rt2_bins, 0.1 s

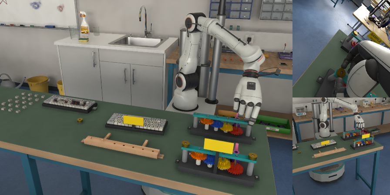R 478 357 941, -1 -2 -100, 100 3 -1, 17, tips 24 39 154, 24 93 156, 9 61 104, -14 57 92, -30 56 83. Base. Camera 1560 249 1513, -86 -30 -41, -32 95 0

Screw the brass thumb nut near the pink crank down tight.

0 128 128 128 128 127 152 223 128 128 128 128 128 128 128 129 129 128 128 128 128 128 128 128 128 128
